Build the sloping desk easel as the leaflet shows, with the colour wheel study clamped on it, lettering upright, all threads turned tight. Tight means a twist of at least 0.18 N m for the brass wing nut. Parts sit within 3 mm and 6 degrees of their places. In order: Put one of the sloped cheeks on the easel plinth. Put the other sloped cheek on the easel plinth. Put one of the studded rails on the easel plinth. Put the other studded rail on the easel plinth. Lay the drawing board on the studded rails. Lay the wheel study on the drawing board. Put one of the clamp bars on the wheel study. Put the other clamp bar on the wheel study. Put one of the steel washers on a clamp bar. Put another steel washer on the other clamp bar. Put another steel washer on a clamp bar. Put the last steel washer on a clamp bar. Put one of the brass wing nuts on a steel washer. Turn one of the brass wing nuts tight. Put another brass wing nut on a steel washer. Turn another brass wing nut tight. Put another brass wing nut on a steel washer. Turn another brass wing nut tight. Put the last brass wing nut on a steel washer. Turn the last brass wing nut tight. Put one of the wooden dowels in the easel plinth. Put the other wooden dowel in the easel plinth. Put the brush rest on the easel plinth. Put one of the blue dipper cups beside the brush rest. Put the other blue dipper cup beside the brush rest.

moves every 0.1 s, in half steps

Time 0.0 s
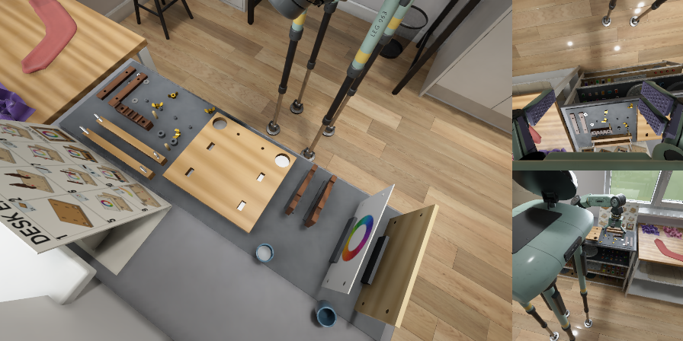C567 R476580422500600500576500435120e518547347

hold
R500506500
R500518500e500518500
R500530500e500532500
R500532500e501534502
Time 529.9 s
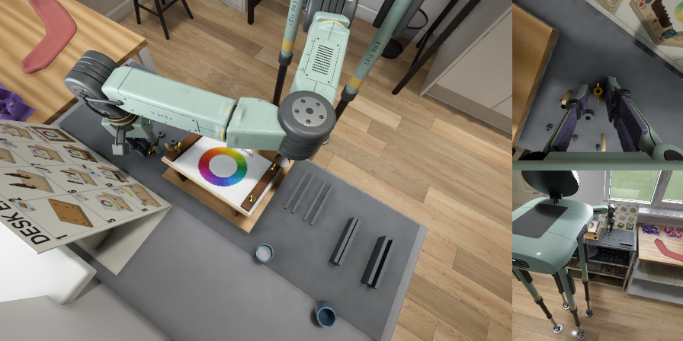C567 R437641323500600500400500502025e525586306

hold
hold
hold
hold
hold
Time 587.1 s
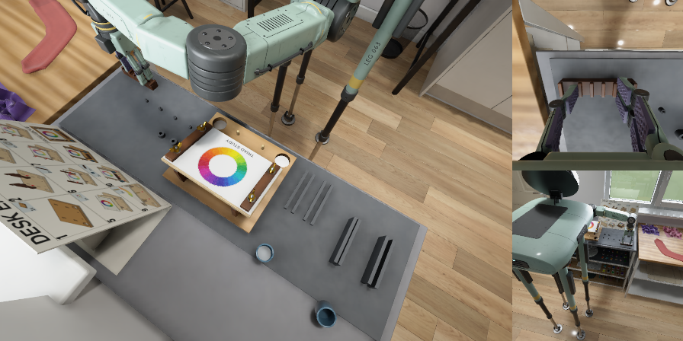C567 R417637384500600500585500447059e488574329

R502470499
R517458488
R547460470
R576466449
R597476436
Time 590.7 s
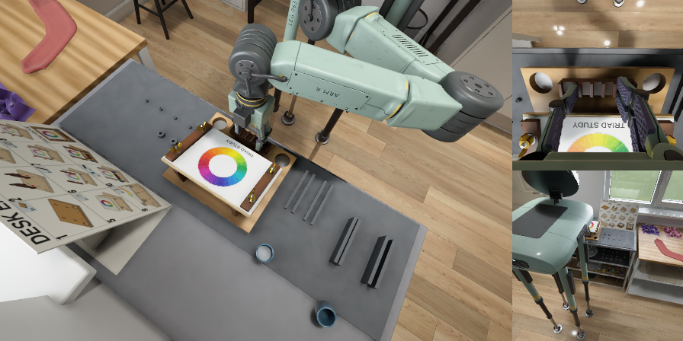C567 R503630329500600500585500447059e592579315

hold
hold
R500504500500500500511
hold
hold
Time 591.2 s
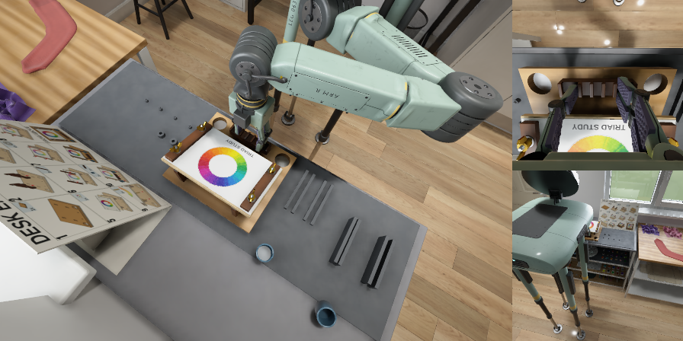C567 R503631329500600500585500447063e592580315

hold
hold
hold
R500480500500500500482
R502460499500498500500
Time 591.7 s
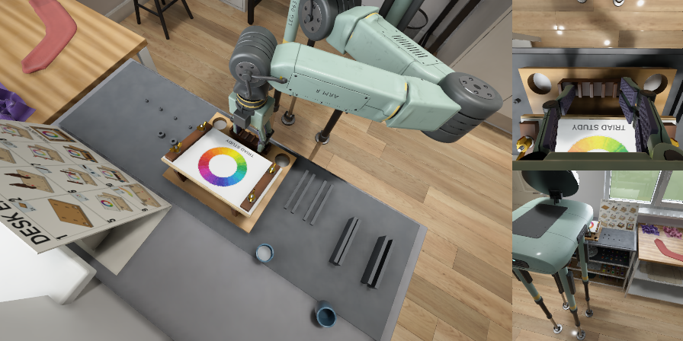C567 R503630329500600500585500447070e592579315

R501448496500482500500
R501446489500460500500
R503446472500434500500
R506444456500414500500
R507450451502402499500
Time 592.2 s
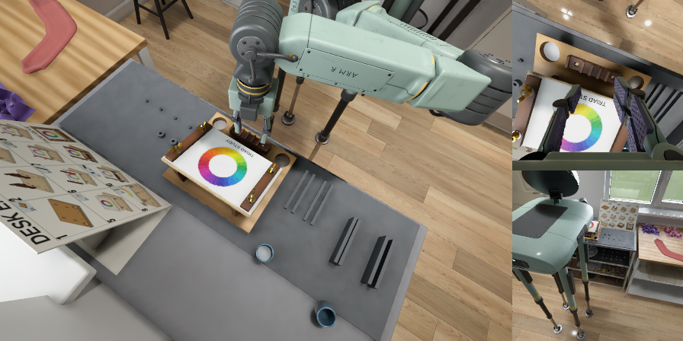C567 R504616323500600500599500488052e593568318

R507454451500396500500
R506462454500398500500e508438529
R505468452500398500500
R507474451500396500500e497474511
R507480451500398500500e497488505
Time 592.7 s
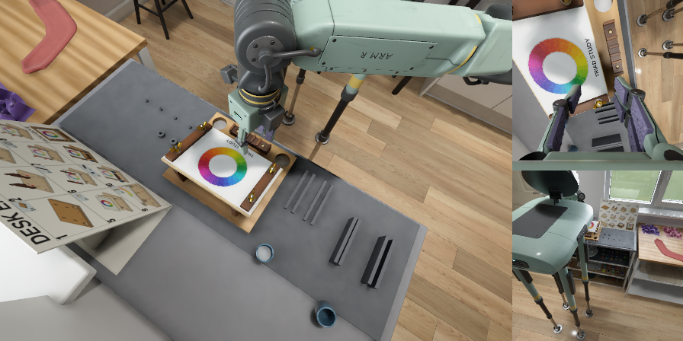C567 R506606310500600500568500574052e595555324

R505484452498398501500e497502497
R507488451497398499500e496496499
R507494451500398500500e495500497
R506498449500396500500e495498497
R505500452498396501500e492498496
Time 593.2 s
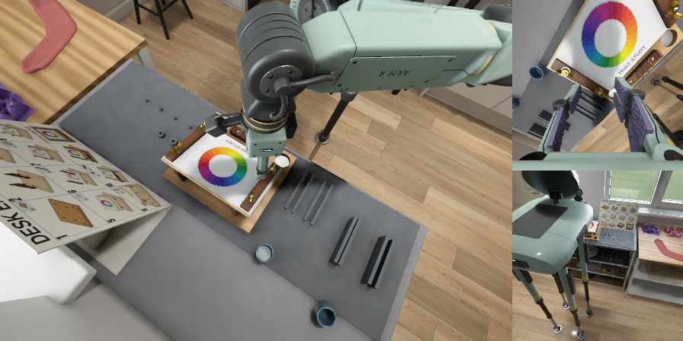C567 R508603297500600501480499598052e593555323

R505500452497398499500e491504492
R505500452499396498500e491496497
R506500449500396500500e490498495
R507500451498398501500e491504492
R506502449498396501500e490496495
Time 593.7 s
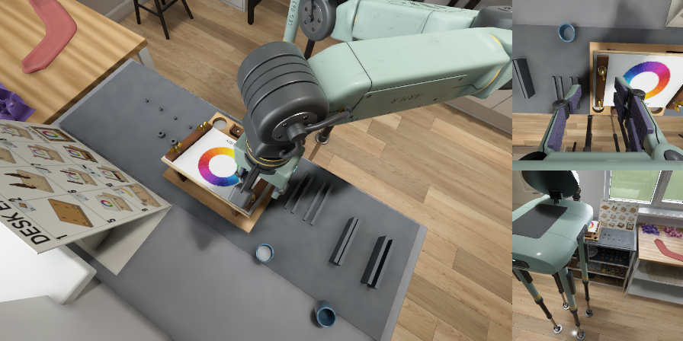C567 R509603285500600500409500542052e591555322

R506508449500396500500e487502492
R507510451499398498500e488510489
R506516449499396498500e486506490
R506520449498398501500e483494493
R508526447498396501500e487514487
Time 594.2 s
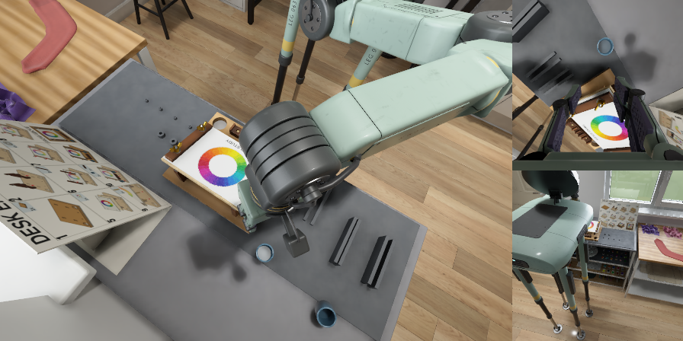C567 R511606271500600501413500451052e587555319

R508532447498398501500e485524482
R505540446500398500500e482520483
R508544447499402498500
R505550458497418499500
R504554473498438501500
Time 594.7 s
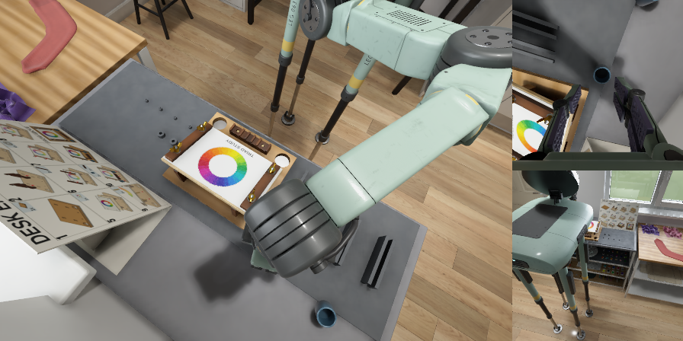C567 R513617258500600500481500402052e582560315

R501552489498466501500
R501542497
R500524500
R500508500500500500500
R500500500
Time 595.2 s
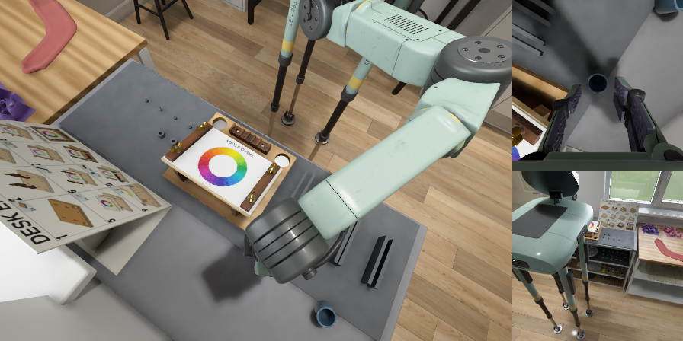C567 R513626256500600500496500400052e582563314

hold
R500502500
R500520500
R500540500
R500550500
R500542500
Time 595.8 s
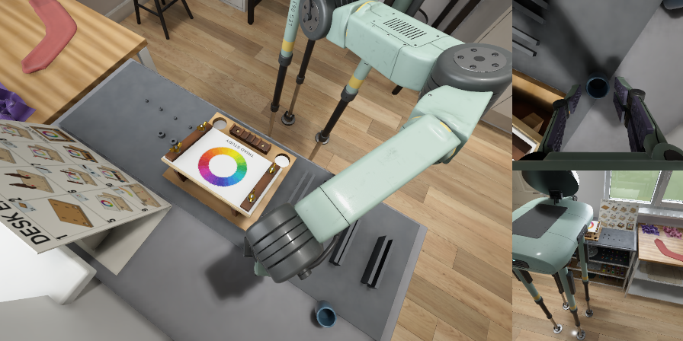C567 R513632256500600500496500400052e583566313

R498526501501500502500
hold
R500500500
hold
R500500500500500500460
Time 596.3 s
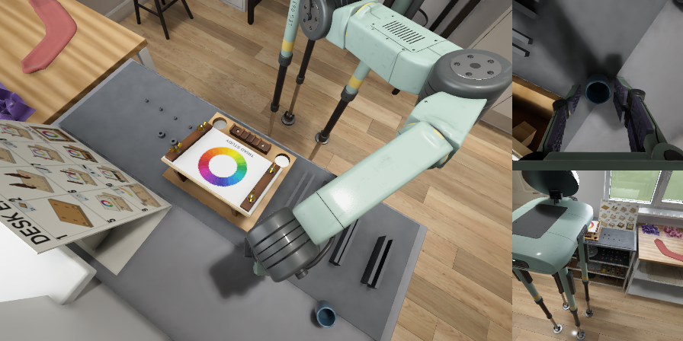C567 R513636256499600500496500400052e583567313

R500500500500500500460
R500500500500500500460
R500500500500500500460
R500500500500500500461
hold
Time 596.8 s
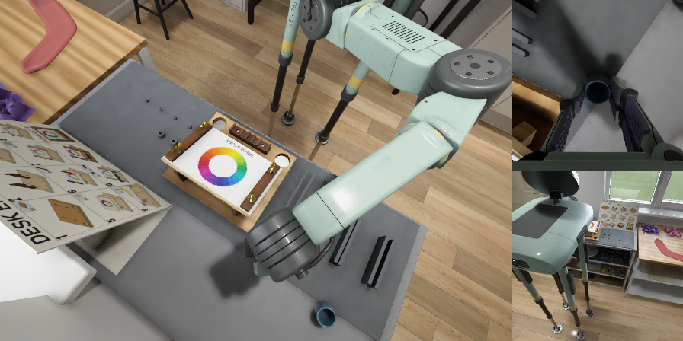C567 R513636256499600500496500400038e583567313

hold
hold
R500496500
R500480500500506500500
R502458499500514500500
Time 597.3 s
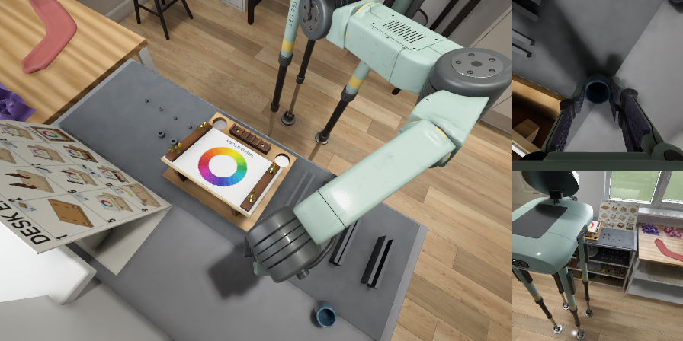C567 R513633256499600500494500400038e583567313

R502436499500538500500
R500424500500566500500
R498418501500586500500
R499422504500596500500
R504430518500602500500
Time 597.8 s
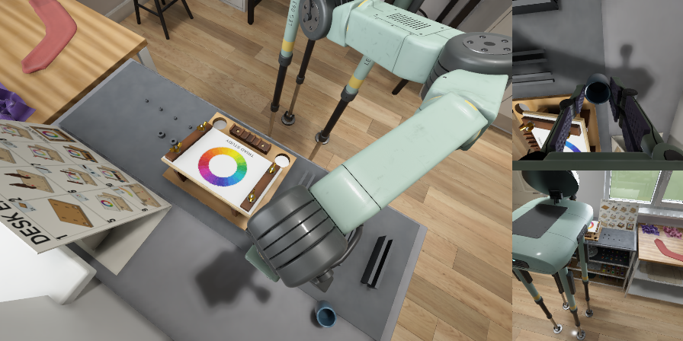C567 R513613257499600500432500427038e582561315

R508442531500602500500
R509460546500604500500e527502512
R512476555500604500500e533512510
R513490559500604500500
R513498559500604500500
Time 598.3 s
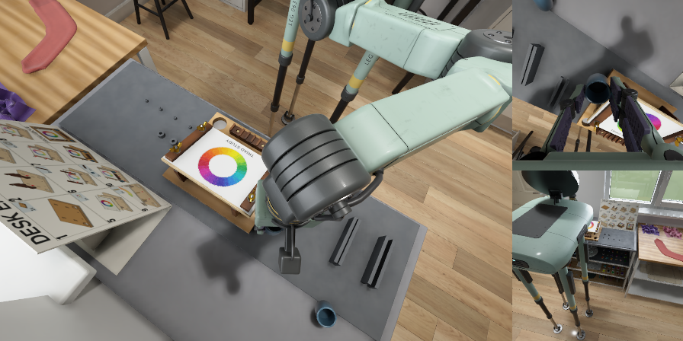C567 R516605270499600499401499511038e590561318

R513502559502602499500
R513502557502604499500
R513500557502604499500e530498520
R513500557502604499500e528496520
R511500558502602499500e528494522
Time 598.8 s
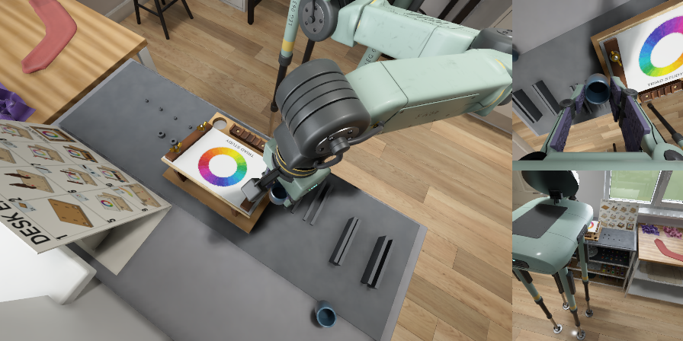C567 R519605285500600500451500587038e598564322

R511502558500604500500e528498522
R513500557500600500500e527508516
R513500559502602499500e526498521
R513500559502602499500e523500520
R513500559502600499500e525492525
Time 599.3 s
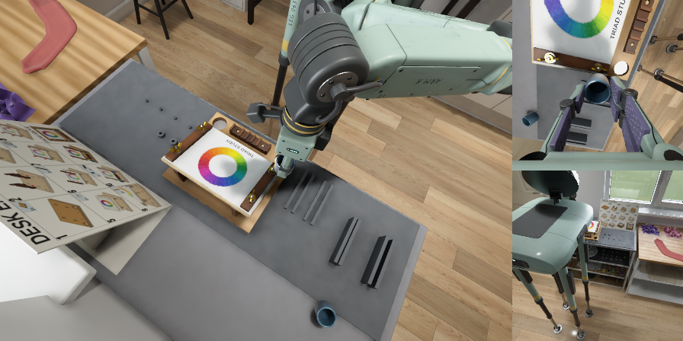C567 R522606301500600499540501592038e605564328

R513500563502602499500e526504521
R513504565502604499500e525496525
R513526557502604499500e524518515
R511550545502602499500e521520514
R504570526502596499500e518536503
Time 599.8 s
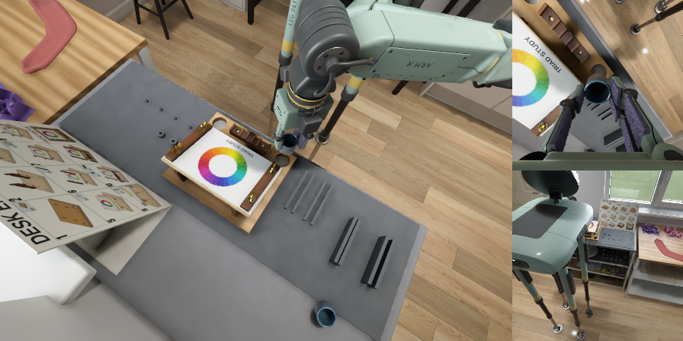C567 R525613315500600500597500523038e612566333

R503574508500582500500e508554491
R498566501500556500500e504556486
R500550500500530500500e502536493
R501524502
R500508500
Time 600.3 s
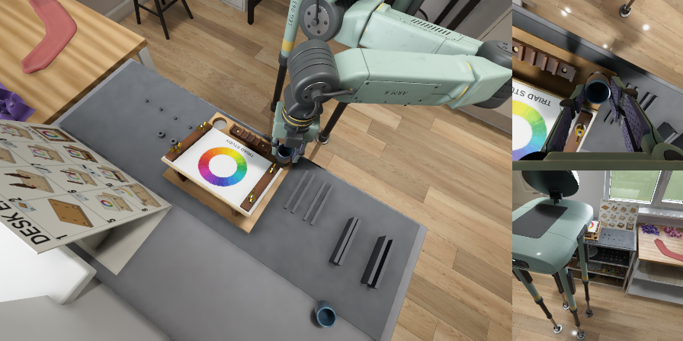C567 R525625315500600500599500488038e613576332

R500500500500500500500
hold
R500502500
R499514498
R501526497
R501530497
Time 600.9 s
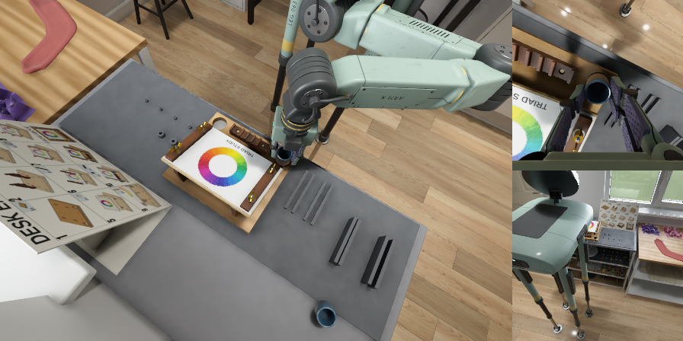C567 R525629315500600500599500488038e613578331

R500528500
R500524500
R500518500
R500510500
hold
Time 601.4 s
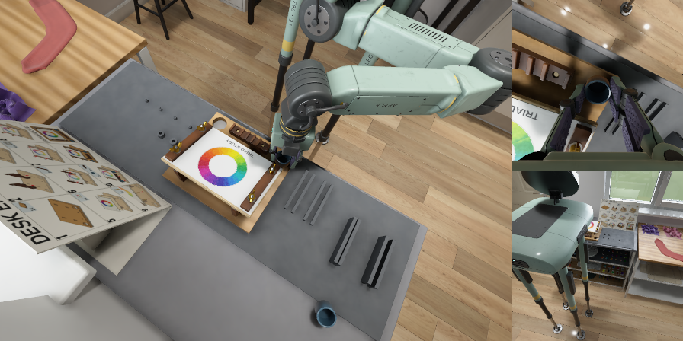C567 R525634315500600500599500488038e614580331

hold
R500502500500500500510
hold
hold
hold
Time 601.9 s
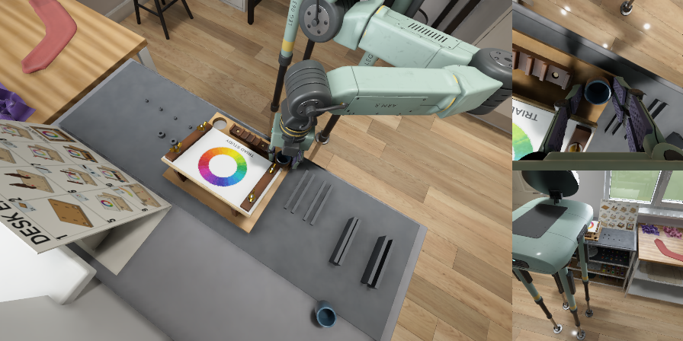C567 R525634315500600500599500488048e614580331

hold
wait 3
R500480500500500500504
R500460500500498500500
R500444500500490500500
R501436497500478500500
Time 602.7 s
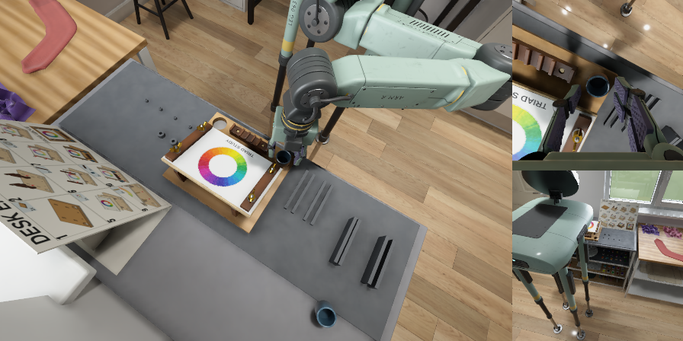C567 R525627315500600500600500491052e613577332

R505428477500456500500
R511430450500436500500
R518452414502418499500
R524484389502408499500
R527500379500400500500
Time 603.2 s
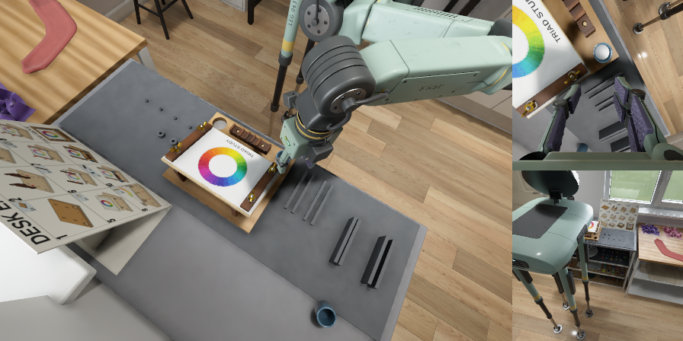C567 R529613299500600501588499548052e611566333

R527502386498400501500
R524500389497398499500
R523502391497398499500
R523502391497398499500
R523502393497400499500
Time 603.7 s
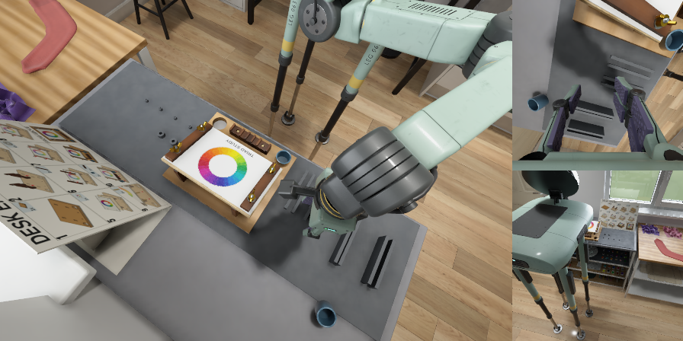C567 R535613270500600501515499599052e604561328

R525502391497398499500
R525502386497398499500
R527502384497402499500
R525502384497408497500
R523504387497420497500
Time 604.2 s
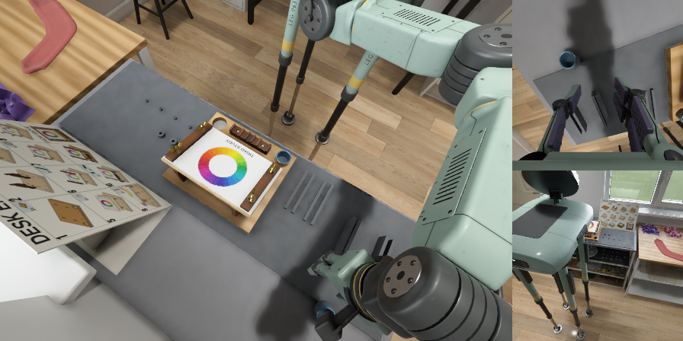C567 R542613241499600502432498573052e588561317

R520508396497432499500
R515532432497450499500
R506554468497464497500
R503558491497482497500
R501544497
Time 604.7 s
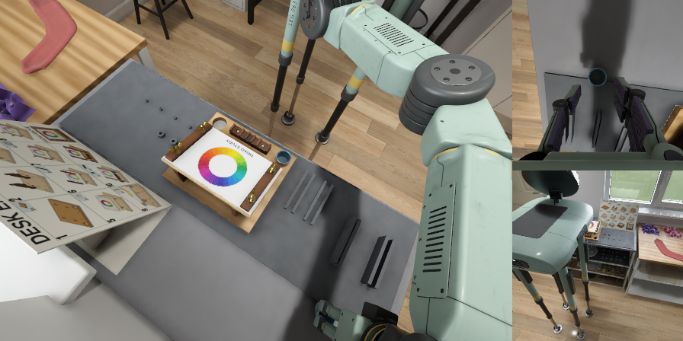C567 R545621226500600501408500540052e575568310

R500526500
hold
hold
hold
R499514498498512501500
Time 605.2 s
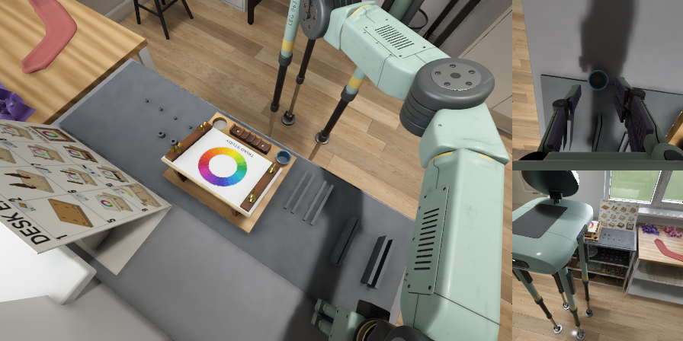C567 R545625226500600500409500541052e577569310

R499528498498522501500
R502538499500522500500
R502540499500518500500
R500536500
R501530502
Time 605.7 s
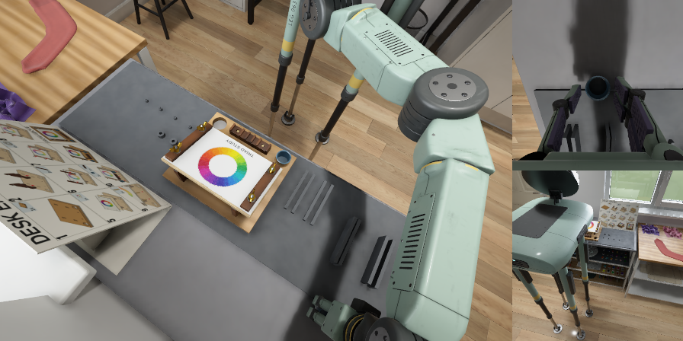C567 R545634226500600500416500554052e579573310

R500518500
hold
hold
hold
R500500500500500500460
R500500500500500500460
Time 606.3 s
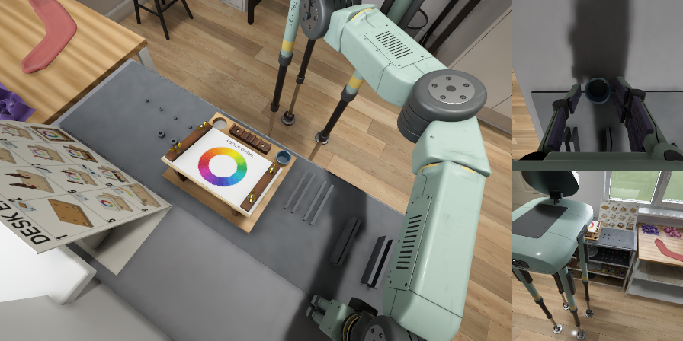C567 R546636225500600500416500553051e579574310

R500500500500500500460
R500500500500500500460
R500500500500500500460
hold
hold
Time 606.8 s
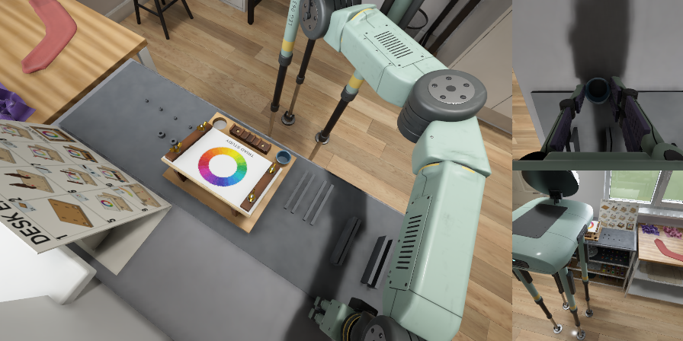C567 R546636225500600500416500553038e579574310

hold
R500490500
R500472500
R500444500
R500422500
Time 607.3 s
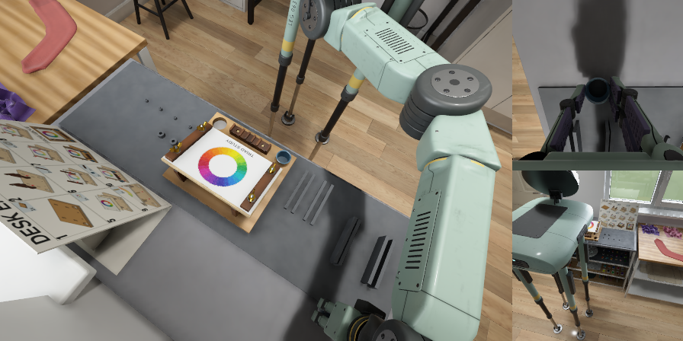C567 R546628225500600499416500554038e578572310

R497404505502502499500
R494392513502504499500
R479402539502506499500
R461432572501506502500
R449468599503508501500
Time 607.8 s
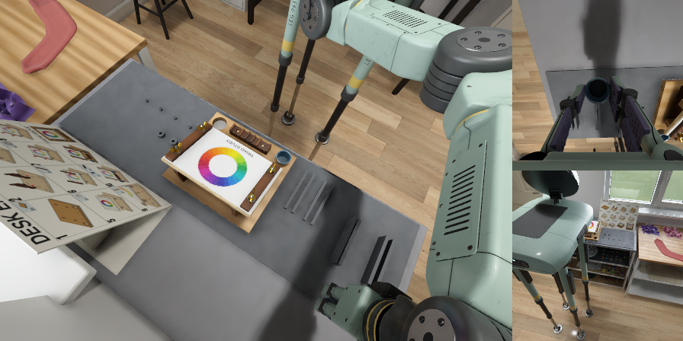C567 R540606236500600499418500557038e579559314

R444490609503512503500
R439500613505514503500e554486535
R440502613505518503500e544500525
R440502613506522504500e537502522
R441500614506526504500e529500518
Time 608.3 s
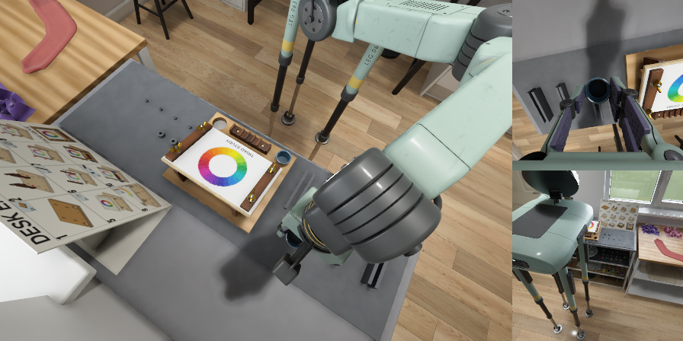C567 R524605265498600501428498570038e592555323

R439500615504530507500e521498514
R439502613504536507500
R442502610505540509500
R439500613505546509500
R439500613506550511500
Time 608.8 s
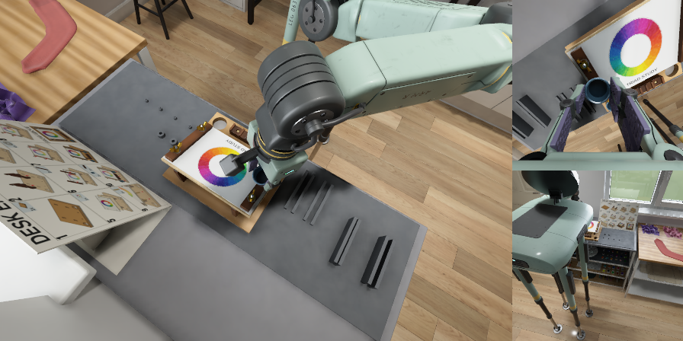C567 R508605294493600505457492590038e596555325

R439500613506556513500
R439502613505560515500
R439502613501564516500
R439502613499568517500
R439500613500568519500
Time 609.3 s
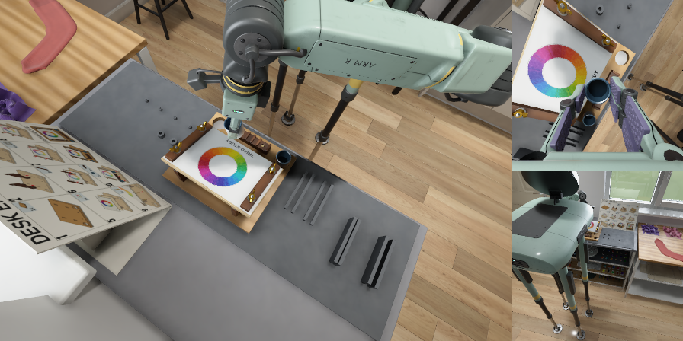C567 R493605324485598512514490599038e592561319

R440512611501570521500
R446532598499566522500
R462556570498558520500
R482578534497548516500
R495582510498534513500
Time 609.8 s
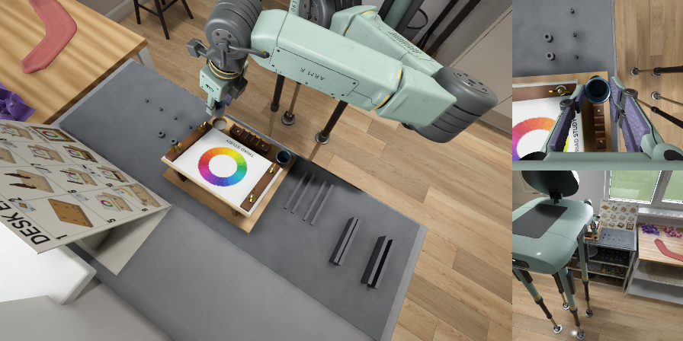C567 R483618342478596519562498578038e583574311

R499566503500518506500
R500536500499506503500
R500514500
hold
hold
R498510501
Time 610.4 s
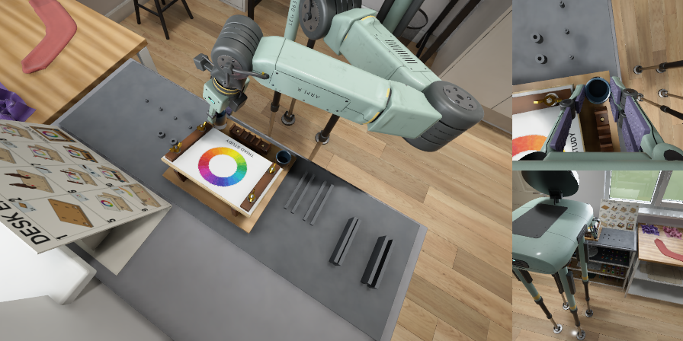C567 R483625342477595520566500575038e584581311

R498520501
R498522501503500501500
R500518500
hold
hold
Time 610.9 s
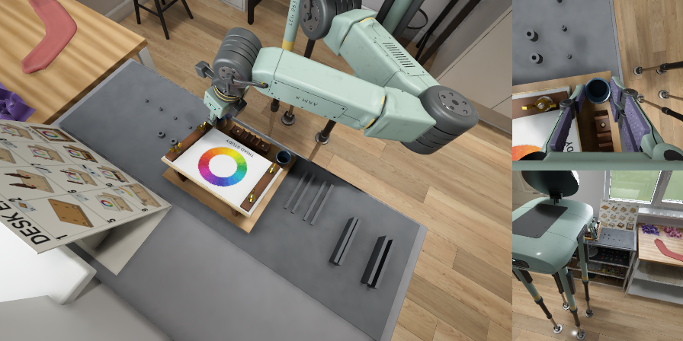C567 R483630342477595521566500575038e585584311

R500500500
hold
hold
R500506500
R500514500
R500516500
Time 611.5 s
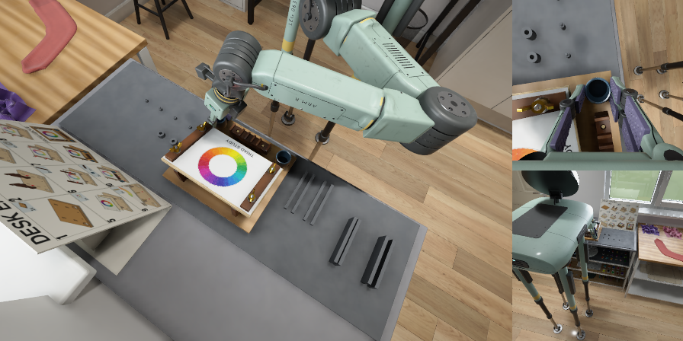C567 R483631342477595521566500575038e585584311

R500512500
hold
hold
hold
R500500500500500500510
hold
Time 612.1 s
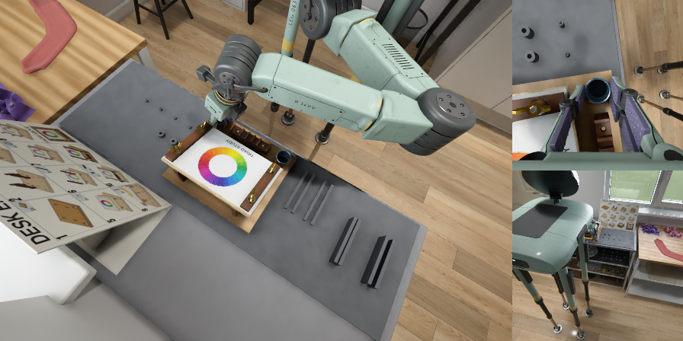C567 R483633342477595521566500575040e585585311

hold
hold
hold
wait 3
R501494497
R506488498
